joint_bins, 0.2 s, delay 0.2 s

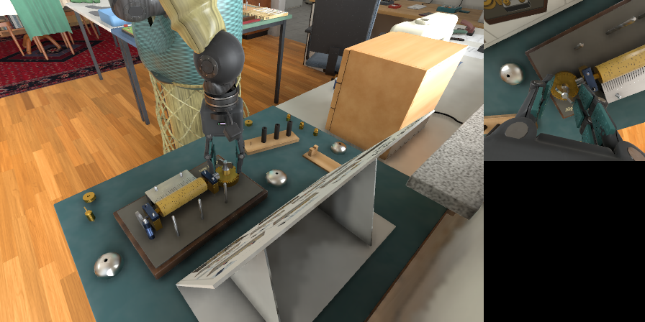R joints 140 14 15 117 -41 -32 66, 654 -182 83, 0 0 -100, -46 -89 0, 46. Torso joints 575. Base. Camera 1069 -358 470, -67 35 -65, 47 88 -1

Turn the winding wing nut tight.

121 143 142 128 104 113 61 105 128 128 128 128
